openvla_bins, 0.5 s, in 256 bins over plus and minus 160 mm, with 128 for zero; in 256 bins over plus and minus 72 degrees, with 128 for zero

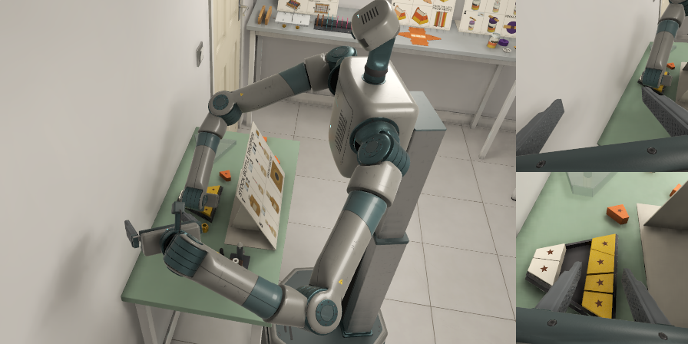R -194 104 1802, 9 6 99, 98 16 -10, 66. L -260 123 1170, -43 -18 88, 90 -15 41, 128. Base. Camera 1350, 5 -74 -67

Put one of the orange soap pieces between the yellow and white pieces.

148 83 172 122 159 159 131 128 128 128 128 128 128 255 128 128 128
